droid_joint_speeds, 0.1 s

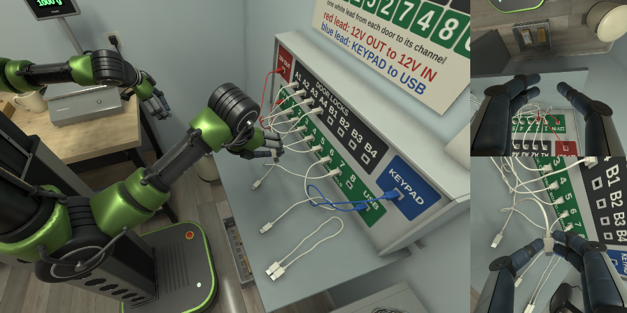R joints -19 -4 116 12 -100 34, 515 -69 195, 71 7 -70, 68 -32 66, 11, tips 0 -15 145, 12 14 146, -12 13 147. L joints -10 -50 139 -42 -71 -76, 252 259 165, 37 -8 -93, 21 98 0, 24, tips 0 21 146, 12 -20 146, -12 -20 146. Torso joints 822. Base. Camera 319 -429 657, 16 63 -76, 95 -30 -5

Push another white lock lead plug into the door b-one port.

[-0.09, 0.23, -0.12, -0.81, -0.07, -1.60, 1.00, 0.000, 0.000, 0.000, 0.000, 0.000, 0.000, 0.000, 0.000, 0.000, 0.00, 0.00, 0.00, 0.00, 0.00, 0.00, 0.81, 0.000, 0.000, 0.000, 0.000, 0.000, 0.000, 0.000, 0.000, 0.000, 0.000, 0.000, 0.000, 0.00]
